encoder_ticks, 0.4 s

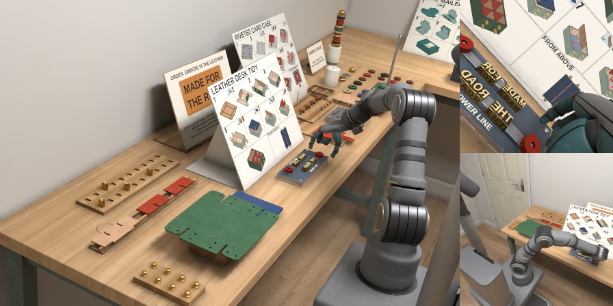R joints 66 25 6 92 39 51 -83, 373 -367 49, 0 1 -100, 100 0 0, 36, tips 12 14 105, 10 87 103, 5 37 62. Torso joints 404. Base. Camera -92 1316 887, 37 -81 -46, -87 -47 12
2798,2333,2114,3094,2492,2627,1107,36,12,14,105,10,87,103,5,37,62,404,0,0,2048

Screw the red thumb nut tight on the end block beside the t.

2770,2376,2113,3026,2475,2625,1146,25,12,14,105,12,65,105,5,37,62,404,0,0,2048
